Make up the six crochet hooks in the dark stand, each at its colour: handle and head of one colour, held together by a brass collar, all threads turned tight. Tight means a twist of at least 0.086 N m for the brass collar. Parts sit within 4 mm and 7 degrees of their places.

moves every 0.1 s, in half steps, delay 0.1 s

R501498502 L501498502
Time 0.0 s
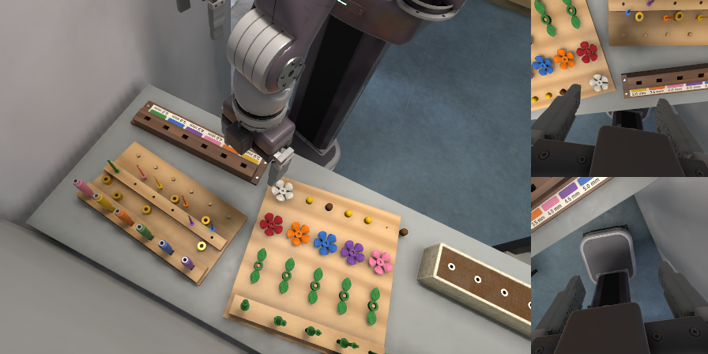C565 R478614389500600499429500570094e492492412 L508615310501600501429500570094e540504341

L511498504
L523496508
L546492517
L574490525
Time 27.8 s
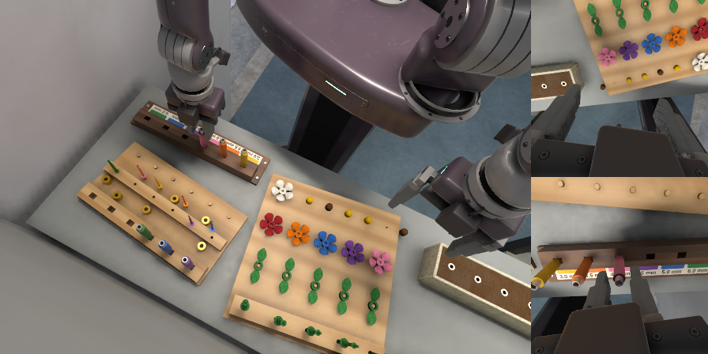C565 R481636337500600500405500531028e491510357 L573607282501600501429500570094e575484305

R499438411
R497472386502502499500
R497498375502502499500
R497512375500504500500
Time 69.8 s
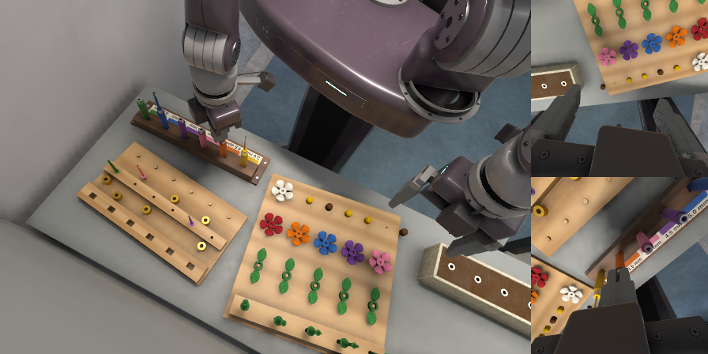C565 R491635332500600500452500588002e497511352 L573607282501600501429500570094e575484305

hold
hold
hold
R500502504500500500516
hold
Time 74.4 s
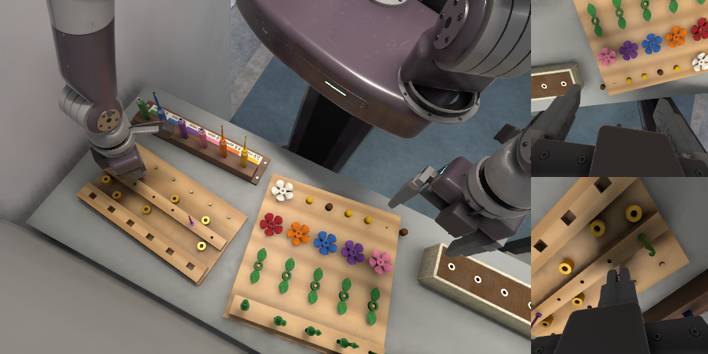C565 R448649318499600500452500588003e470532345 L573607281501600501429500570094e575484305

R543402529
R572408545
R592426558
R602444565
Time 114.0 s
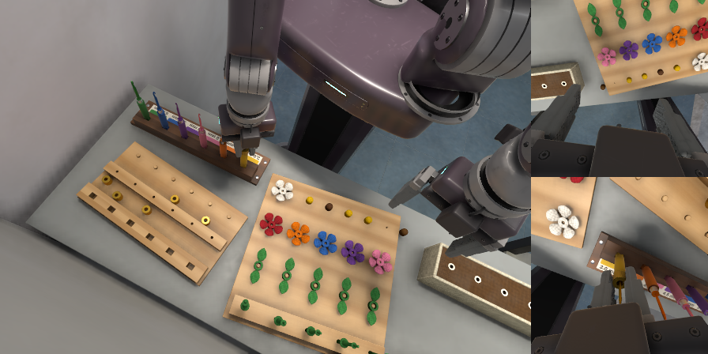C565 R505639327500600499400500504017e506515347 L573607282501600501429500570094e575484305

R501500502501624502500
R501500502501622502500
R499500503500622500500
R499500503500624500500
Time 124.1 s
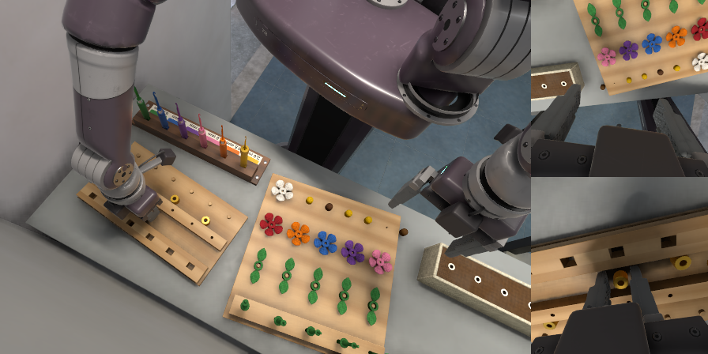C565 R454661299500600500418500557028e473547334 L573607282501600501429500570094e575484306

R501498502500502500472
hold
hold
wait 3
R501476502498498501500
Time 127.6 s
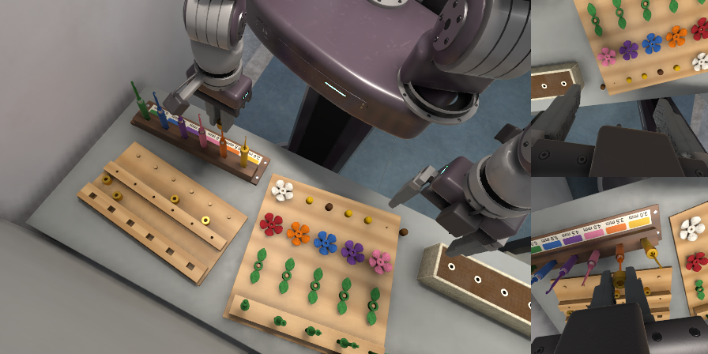C565 R493626333500600500587500450017e499505357 L573607282501600501429500570094e575484305

R499548503
R499544503
R501532502
R501522502
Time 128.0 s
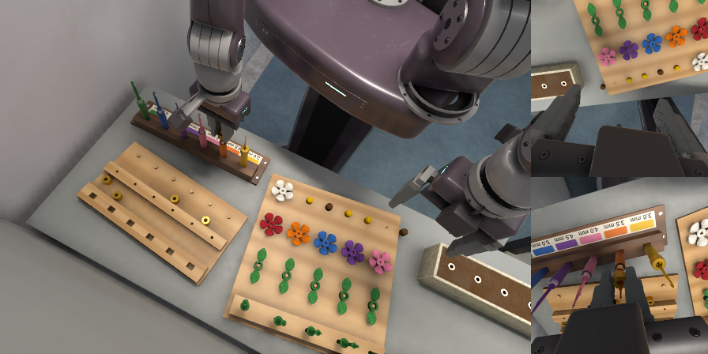C565 R493635333500600500587500450017e498512351 L573607282501600501429500570094e575484305

R500514500
R499512503
hold
hold
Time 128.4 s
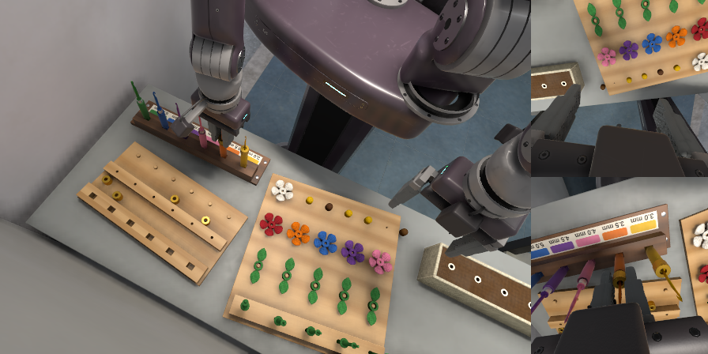C565 R493638333500600500587500451017e497514350 L573607282501600501429500570094e575484305

hold
hold
hold
hold
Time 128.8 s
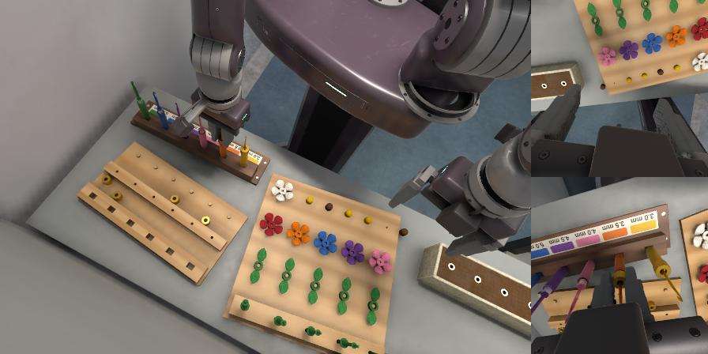C565 R493638333500600500587500451017e497514350 L573607282501600501429500570094e575484305

R501504502500548500500
R501504502500596500500
R501504502500618500500
R501504502500620500500
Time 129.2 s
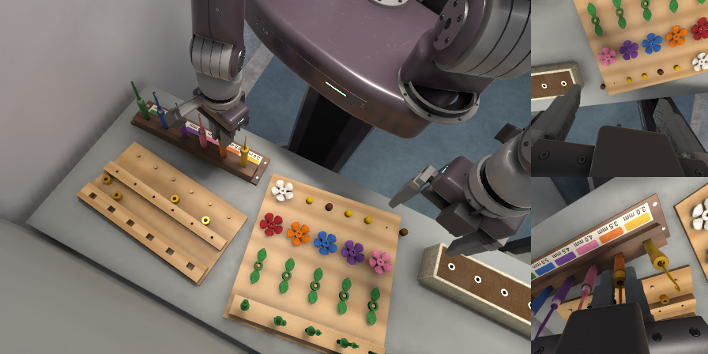C565 R493638333500600500558500419017e497514350 L573607282501600501429500570094e575484305

R501504502500622500500e502506499 Le499500498
R500504500500622500500
R500504500500620500500
R500504500500620500500
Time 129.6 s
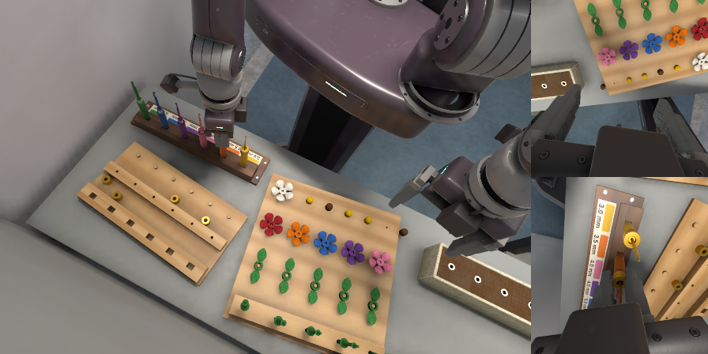C565 R493638332500600499476499403017e497514349 L573607282501600500429500570094e575484305

R500504500500622500500
R500504500500622500500e500506500 Le499500498
R498504501500620500500
R498504501500620500500
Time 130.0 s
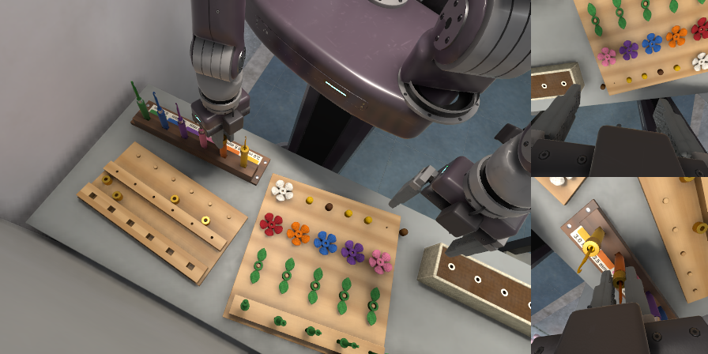C565 R493638332500600500411500455017e497514349 L573607282501600501429500570094e575484305

R499504503500622500500
R499504503500622500500
R499504503500620500500e499504498
R499504503500620500500
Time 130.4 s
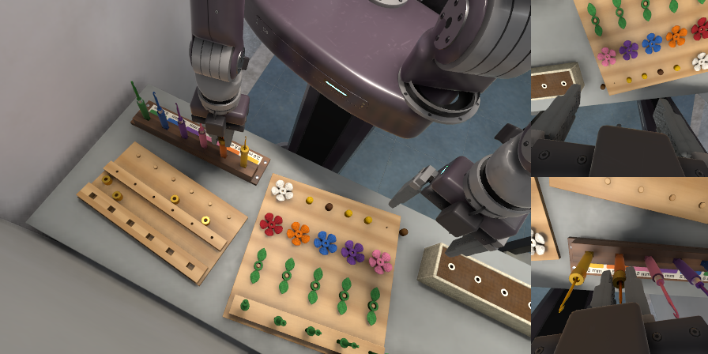C565 R493638332500600500408500539017e497514349 L573607282501600501429500570094e575484305

R499504503500622500500
R499504503500622500500
R499504503500622500500e500506500 Le499500498
R499504503500620500500
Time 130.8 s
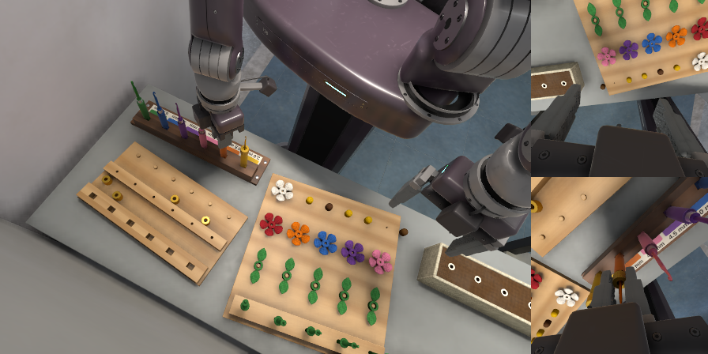C565 R493638332500600500470500595017e497514349 L573607282501600501429500570094e575484305

R499504503500620500500
R501504502501622502500e502504499 Le499500498
R501504502501622502500
R502504504499620503500
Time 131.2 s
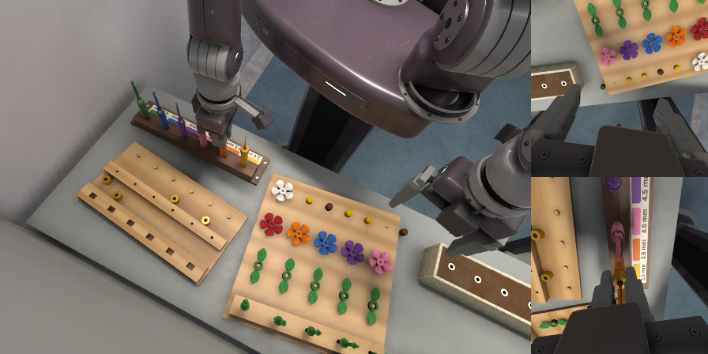C565 R493638332500600501553499585017e497514349 L573607282501600501429500570094e575484305

R500504504498620501500
R501504502498616501500
R501504502500594500500
R501504502501564502510
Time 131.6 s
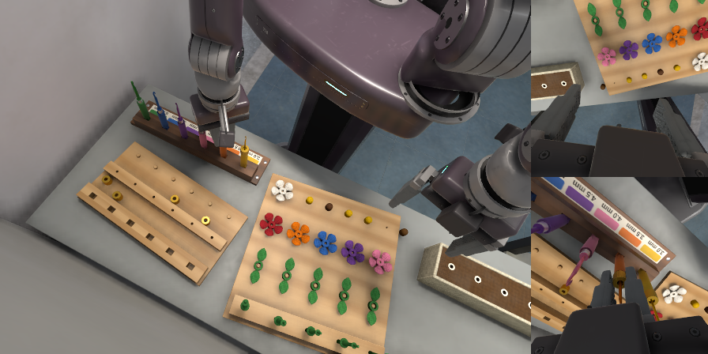C565 R493638333500600500598500519017e497514348 L573607282501600501429500570094e575484305

R499504503500534500507
R499504503500512500500e501506502 Le499500498
hold
R501498502500490500500
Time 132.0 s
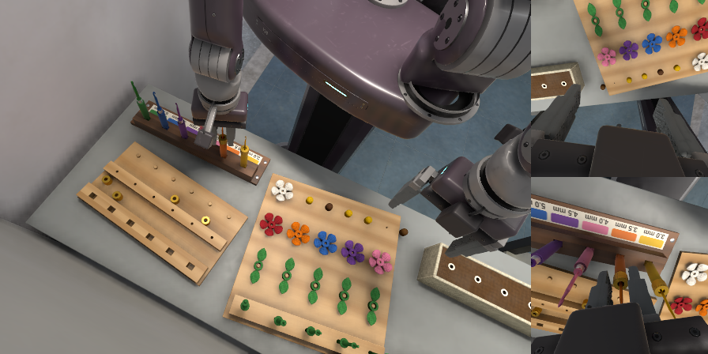C565 R493639333500600500600500497024e497514348 L573607281501600501429500570094e575484305

R501496502500450500500
R502496499500406500500
R502498499499382498500
R501500502499378498500
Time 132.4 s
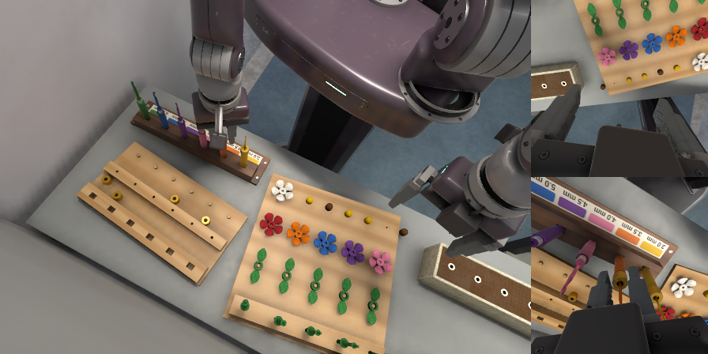C565 R493639333500600500591500541024e497514348 L573607282501600501429500570094e575484305

R499500503499378498500e500500504
R499498503499378498500
R499498503499376498500
R501498502500376500500
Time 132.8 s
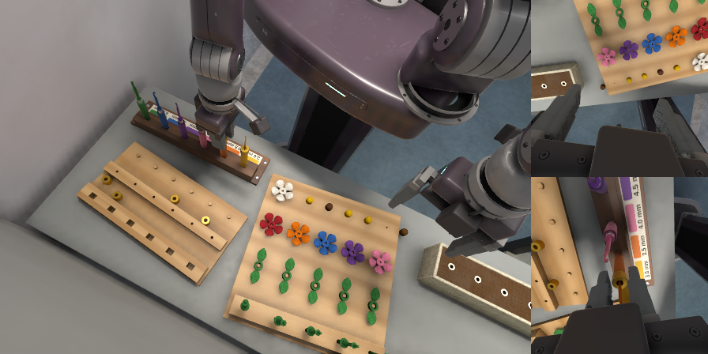C565 R493639333500600500526500597024e497514349 L573607282501600501429500570094e575484306

R501500502500378500500
R501500502499378498500
R499500503499378498500
R499500503500376500500
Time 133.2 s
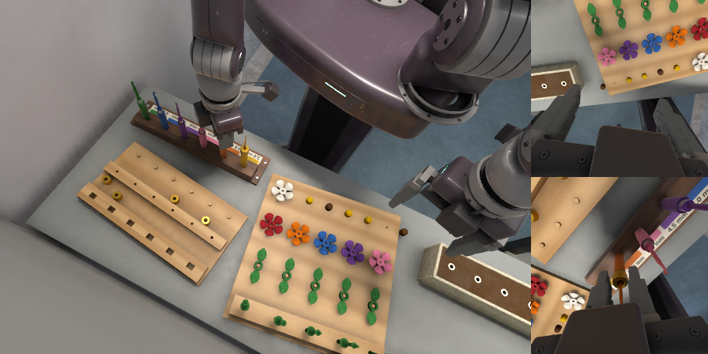C565 R493639333500600500442500581024e497514348 L573607282501600501429500570094e575484306

R500498500500376500500e502502506 Le499500498
R501498502499378498500
R501498502499378498500
R499500503500376500500
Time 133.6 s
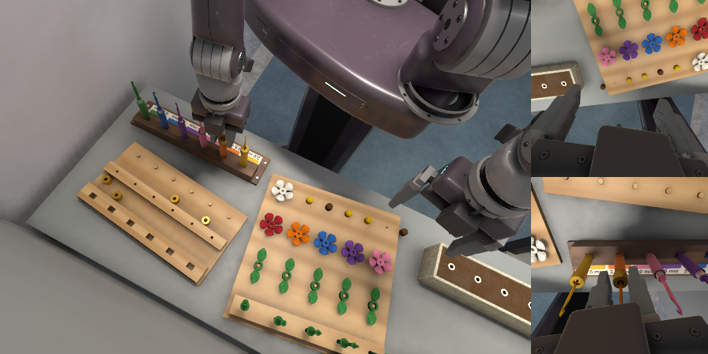C565 R493639333500600500400500506024e497514349 L573607282501600501429500570094e575484305

R499500503500376500500
R499500503500378500500
R501498502499378498500e502502504 Le499500498
R500498500499376498500
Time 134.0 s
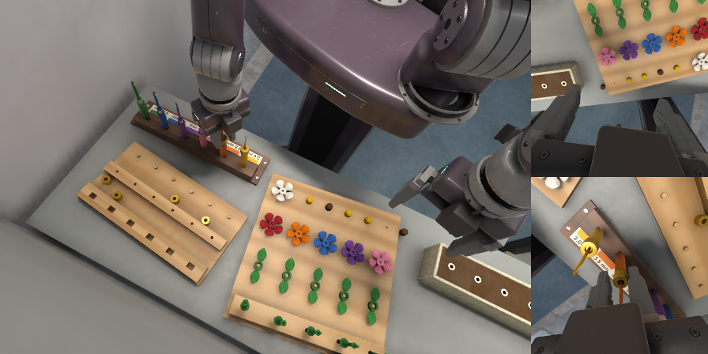C565 R493639333500600500432500426024e497514349 L573607282501600501429500570094e575484305

R498498501499376498500
R499500503500378500500
R501500502498378501500
R501500502499382498500
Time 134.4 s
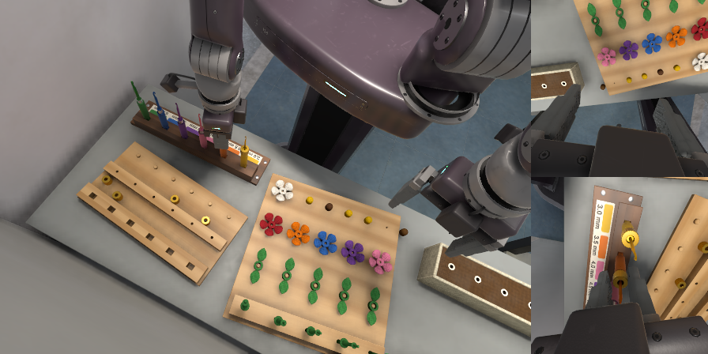C565 R493639333500600500514500401024e497514349 L573607282501600501429500570094e575484305

R501498502499406498500
R499498503500438500476
R499498503500468500500
hold
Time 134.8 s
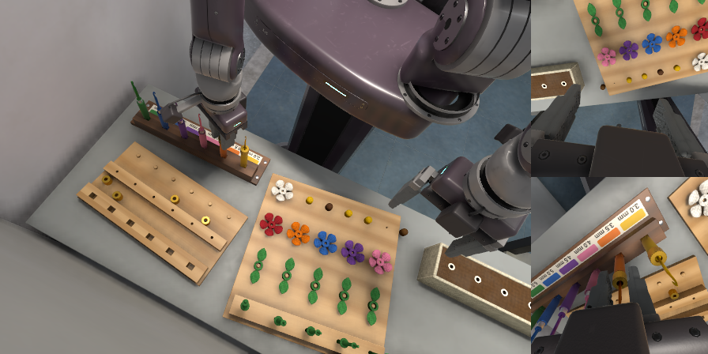C565 R493639333500600500568500426017e497514349 L573607282501600501429500570094e575484305

hold
hold
hold
R501500502500550500500
R501500502500598500500e502502506 Le499500498
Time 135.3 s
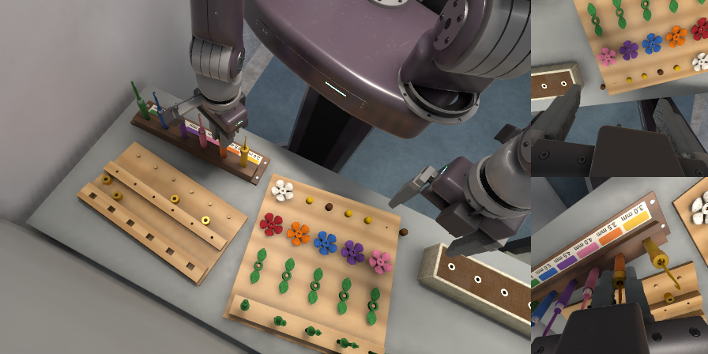C565 R493639333500600500567500426017e497514349 L573607282501600501429500570094e575484305

R501500502501620502500
R499500503501622502500
R499500503501624502500
R499500503500624500500
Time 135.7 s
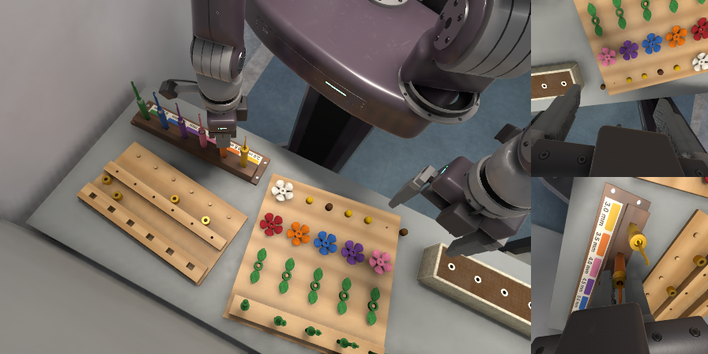C565 R493639333500600499487500401017e497514349 L573607282501600501429500570094e575484305

R499500503500622500500
R499500503503622501500e499500498
R499500503503622501500
R501500502501622502500
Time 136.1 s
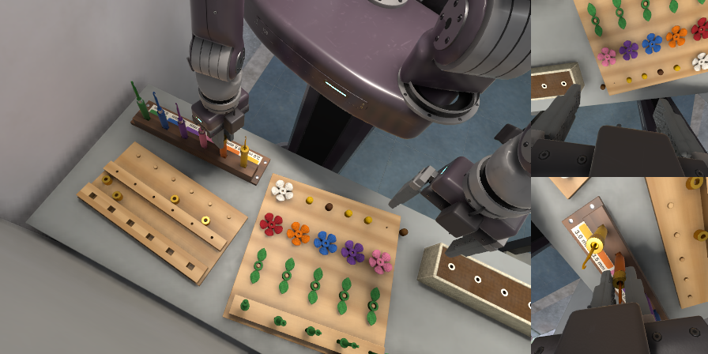C565 R493639332500600500415500447017e497514349 L573607282501600501429500570094e575484306

R501500502500624500500
R499500503500624500500
R499500503500624500500
R501500502501622502500e501502502 Le499500498
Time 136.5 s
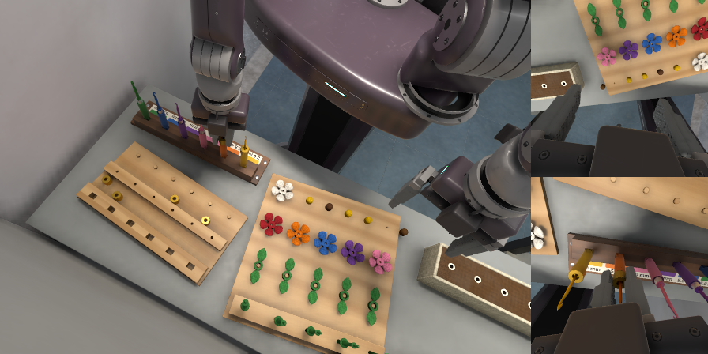C565 R493639332500600500406500533017e497514348 L573607282501600501429500570094e575484306

R502500504501622502500
R500500504500622500500
R500500504500624500500
R499500503500624500500
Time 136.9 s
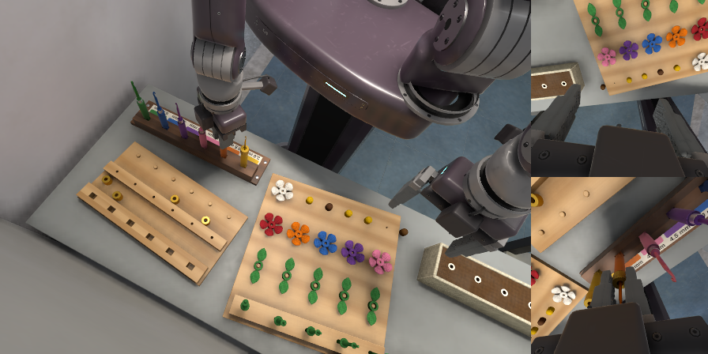C565 R493639332500600499466501594017e497514349 L573607282501600501429500570094e575484305

R501500502503622501500
R501500502502622499500
R500500504500622500500e500500500
R500500504501624502500
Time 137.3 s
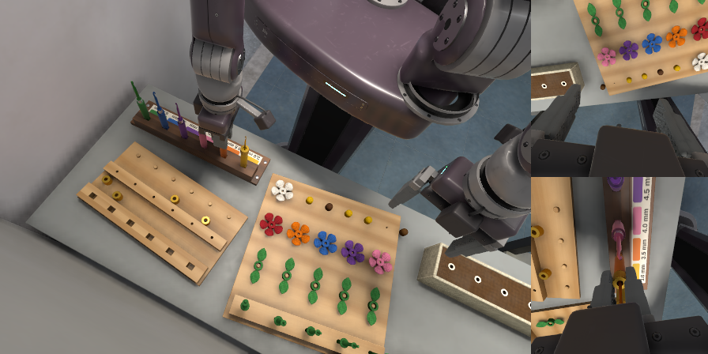C565 R493639332500600500551500586017e497514348 L573607282501600501429500570094e575484305

R501500502501624502500
R501500502500618500500
R501500502500592500500e500502504 Le499500498
R499500503502562499510
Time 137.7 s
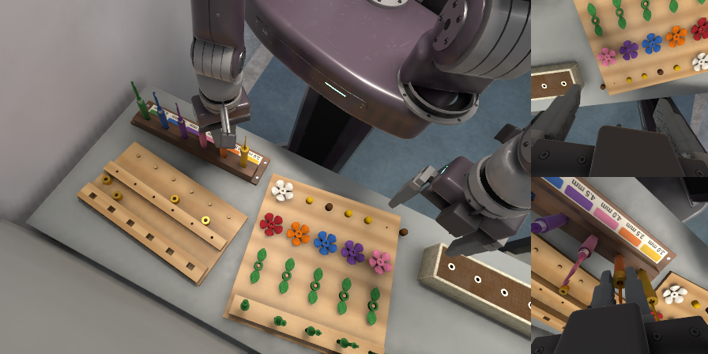C565 R493639333500600499598500518017e497514348 L573607282501600501429500570094e575484305

R501500502502532499507
R500498500500504500500
R500498500498452501500
R499498503500406500500
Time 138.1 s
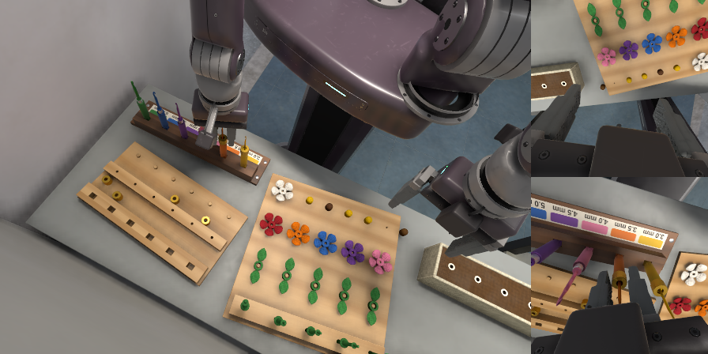C565 R493639333500600500600500503024e497514348 L573607282501600501429500570094e575484305

R499500503499382498500e501500502 Le499500498
R501500502499378498500
R501500502499376498500
R501498502499376498500
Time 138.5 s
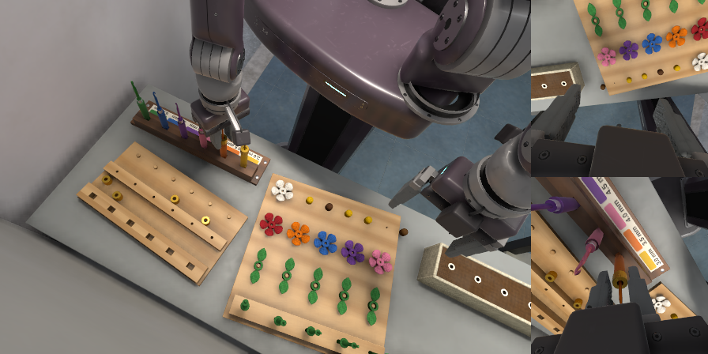C565 R493639333500600500565500576024e497514348 L573607282501600501429500570094e575484305

R498498501499378498500
R499498503500378500500
R501498502500376500500
R501500502499376498500
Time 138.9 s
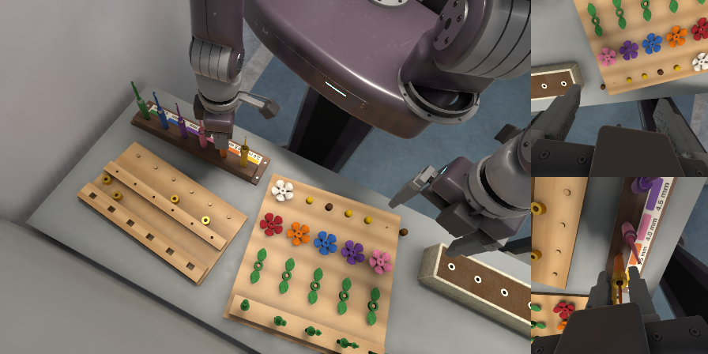C565 R493639333500600500471500596024e497514348 L573607282501600501429500570094e575484305

R498500501499378498500
R499500503500378500500
R501498502500376500500e503502507 Le499500498
R501498502499376498500
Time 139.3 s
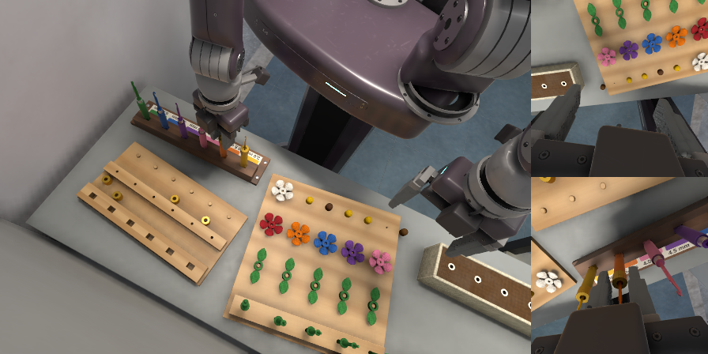C565 R493639333500600500412500548024e497514348 L573607282501600501429500570094e575484305

R501498502499378498500
R499500503500378500500
R498500501500376500500
R500500500499376498500e501500502 Le499500498
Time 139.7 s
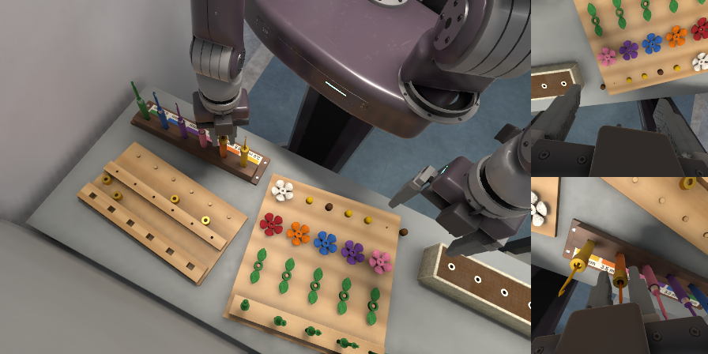C565 R493639333500600500407500462024e497514348 L573607282501600501429500570094e575484305

R501498502499378498500
R499498503500378500500
R499498503500378500500
R501500502499378498500
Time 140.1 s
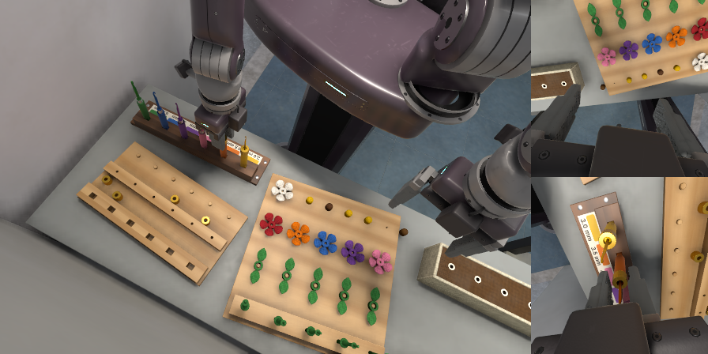C565 R493639333500600500471500404024e497514349 L573607282501600501429500570094e575484305

R501500502499376498500
R499498503499382498500
R499498503498406501500
R501498502498438501476e502500506
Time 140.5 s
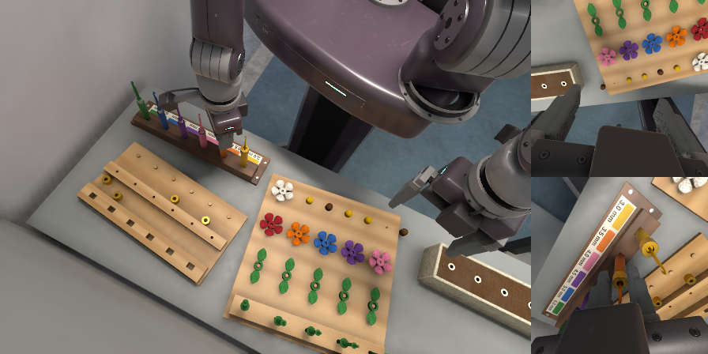C565 R493639333500600500553500415024e497514348 L573607282501600501429500570094e575484305

R500500500500468500500
hold
hold
hold
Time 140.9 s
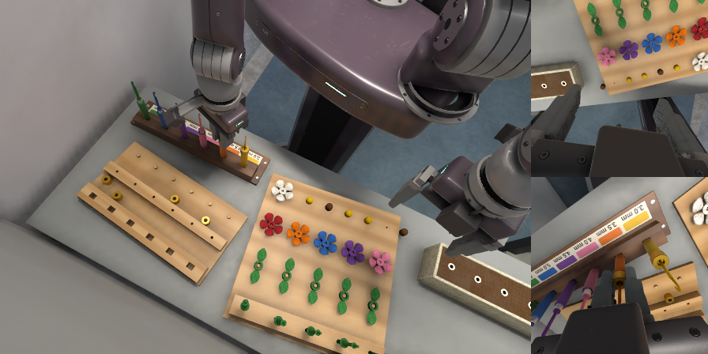C565 R493639333500600500569500428017e497514349 L573607282501600501429500570094e575484305

hold
hold
hold
R499500503
hold
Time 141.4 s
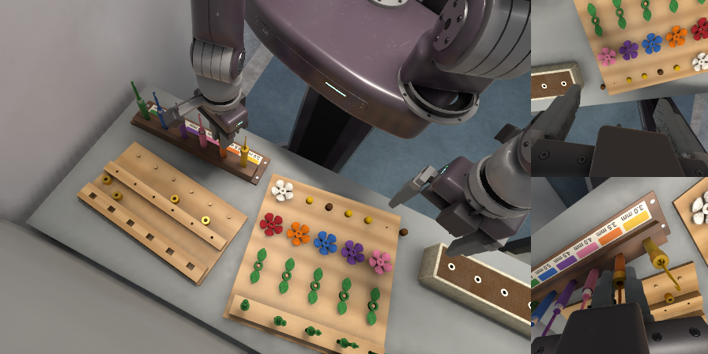C565 R493639333500600500569500428017e497514349 L573607282501600501429500570094e575484305

hold
R499500503500550500500
R499500503500598500500
R499500503500620500500
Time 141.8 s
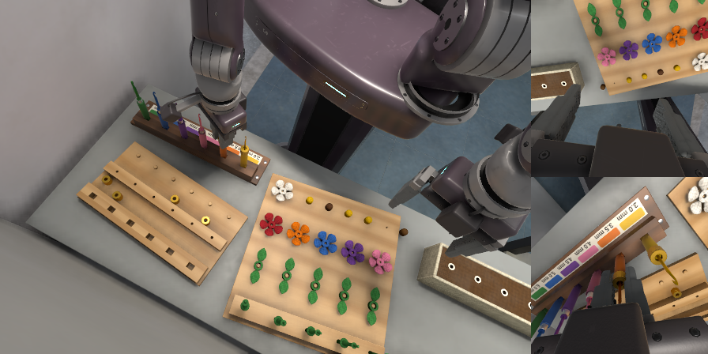C565 R493639333500600500541500409017e497514349 L573607282501600501429500570094e575484305

R498500501501622502500e501502502 Le499500498
R498500501501622502500
R501500502501622502500
R501500502501624502500
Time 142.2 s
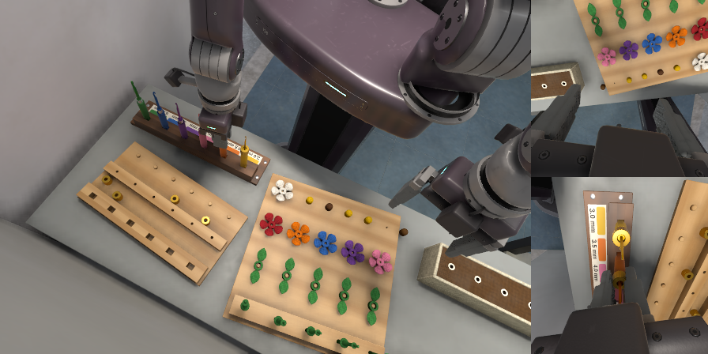C565 R493639333500600500456500410016e497514349 L573607282501600501429500570094e575484305

R501500502500624500500
R499500503500624500500
R499500503500622500500e500502500 Le499500498
R499500503501622502500
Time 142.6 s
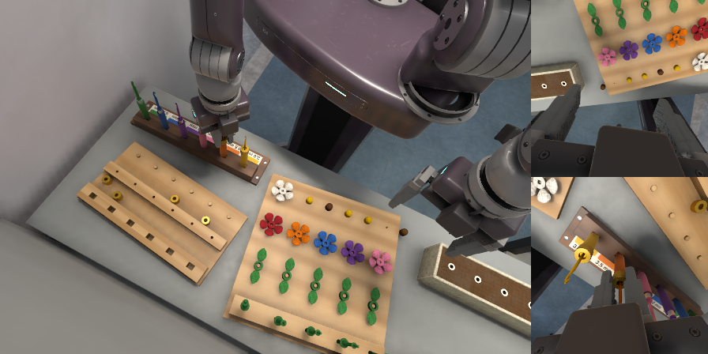C565 R493639333500600500402500478016e497514348 L573607282501600501429500570094e575484305

R499500503501622502500
R499500503500624500500
R499500503500624500500e499500498
R499500503501622502500
